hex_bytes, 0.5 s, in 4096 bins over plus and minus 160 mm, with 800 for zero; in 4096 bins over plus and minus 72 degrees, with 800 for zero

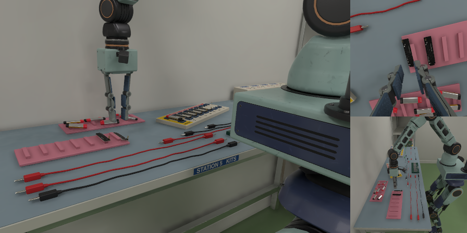R -156 208 748, 0 100 0, -79 0 -62, 26. Base. Camera 284, 1 27 96, 100 -4 0

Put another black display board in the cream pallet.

87BA7889F7F980082FD0A800800800
